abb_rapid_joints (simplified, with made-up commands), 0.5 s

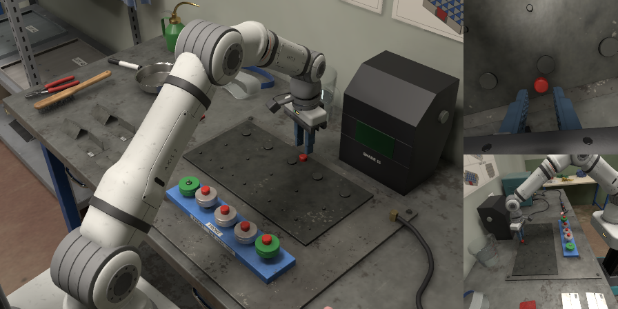R joints -7 48 76 0 55 24, 705 84 965, 0 0 -100, 28 96 0, 30. Torso joints 559. Base. Camera -208 -612 1823, 55 57 -61, 69 -72 -5
MoveAbsJ [-7.4,48.3,76.4,0.1,55.2,23.5], v10, fine, tool0;
g_MoveTo 29.9;
Set_torso [559.4];
Set_base [0.0,0.0,0.0];

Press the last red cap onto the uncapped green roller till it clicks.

MoveAbsJ [-7.4,50.7,77.0,0.1,52.2,24.1], v80, fine, tool0;
